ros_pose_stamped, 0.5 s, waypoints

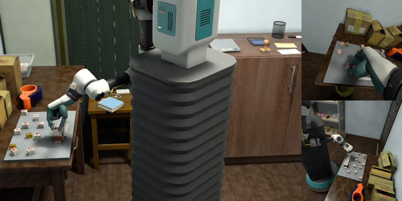R 364 -309 846, 28 20 -94, 58 -81 0, 6, tips 15 32 124, 15 61 125, 7 44 64, -10 43 57, -22 40 52. Base. Camera 1103 974 1712, -62 -63 -46, -72 70 1
pose: {position: {x: 0.3639, y: -0.3094, z: 0.8458}, orientation: {x: -0.937, y: -0.302, z: -0.167, w: 0.055}}
gripper: {position: 0.0059}
thumb: {thumb_x: 0.0151, thumb_y: 0.0317, thumb_z: 0.1239}
index: {index_x: 0.0155, index_y: 0.0607, index_z: 0.1253}
middle: {middle_x: 0.0065, middle_y: 0.0445, middle_z: 0.0640}
ring: {ring_x: -0.0098, ring_y: 0.0426, ring_z: 0.0568}
little: {little_x: -0.0216, little_y: 0.0404, little_z: 0.0520}
base: {forward: 0.0000, left: 0.0000, turn_left: 0.000}

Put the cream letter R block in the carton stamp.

pose: {position: {x: 0.3167, y: -0.3670, z: 0.8489}, orientation: {x: -0.983, y: 0.048, z: -0.177, w: -0.004}}
gripper: {position: 0.0000}
thumb: {thumb_x: 0.0185, thumb_y: 0.0596, thumb_z: 0.1124}
index: {index_x: 0.0203, index_y: 0.0344, index_z: 0.1134}
middle: {middle_x: 0.0065, middle_y: 0.0448, middle_z: 0.0629}
ring: {ring_x: -0.0099, ring_y: 0.0423, ring_z: 0.0567}
little: {little_x: -0.0212, little_y: 0.0404, little_z: 0.0523}
base: {forward: 0.0000, left: 0.0002, turn_left: 0.000}
